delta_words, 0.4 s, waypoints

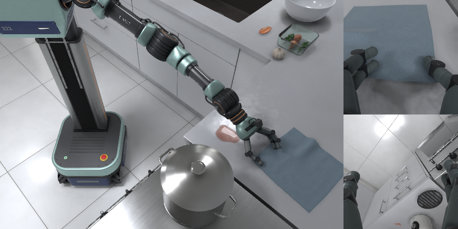R -531 542 408, 0 100 0, 100 0 0, 126, tips 0 -75 146, 12 74 147, -12 74 147. L 333 852 512, 63 49 -60, -73 11 -67, 71, tips 0 44 146, 12 -43 147, -12 -44 147. Camera 1780, 0 78 63, 100 0 0

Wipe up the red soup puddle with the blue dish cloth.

R right 1 near 1 tipaway 0 L right 1 down 5 tipaway 1 close 24t500494500i500509500m500507500
